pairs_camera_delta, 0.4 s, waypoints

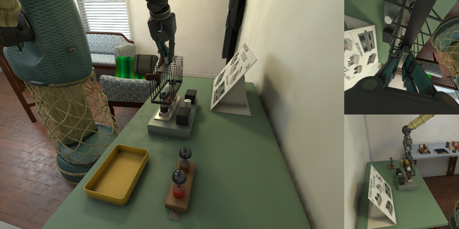R -17 -232 643, 12 49 86, -97 -13 21, 14. Camera 440, 0 -84 -54

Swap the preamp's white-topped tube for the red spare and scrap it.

position x=+17 y=-77 z=+7 rotation rx=+0.1 ry=+0.0 rz=+0.0 grip=-13
